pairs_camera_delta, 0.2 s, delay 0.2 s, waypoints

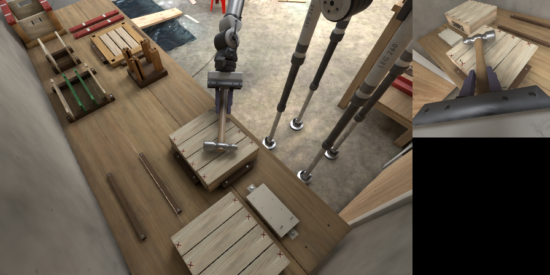R 56 -89 752, -5 100 3, -100 -5 2, 26. Base. Camera 686, -7 -54 -84

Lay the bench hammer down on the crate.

position x=+3 y=+7 z=+12 rotation rx=-3.2 ry=+0.0 rz=+0.3 grip=-26 | base forward=+0 left=+0 turn_left=+0.0
